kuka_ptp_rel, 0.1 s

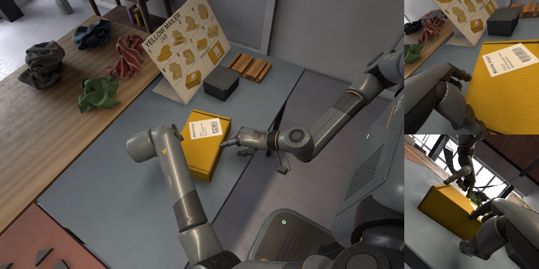R joints 9 50 -73 118 -49 -57 97, 423 -62 55, 47 10 -88, 86 18 48, 28, tips 21 25 124, 28 95 127, 6 44 75, -13 40 67. L joints 33 24 -32 87 53 -73 4, 588 57 76, -29 -13 -95, -76 63 15, 71, tips 16 13 122, 29 -105 124, 6 -43 75, -13 -41 67. Torso joints 730. Base. Camera 230 311 794, 37 -41 -83, -83 -55 -10

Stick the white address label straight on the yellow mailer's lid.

R: PTP_REL {A1 -0.12, A2 -0.02, A3 0.03, A4 -0.33, A5 -0.78, A6 0.27, A7 0.63}
R: GRIP(31.4)
L: GRIP(55.8)
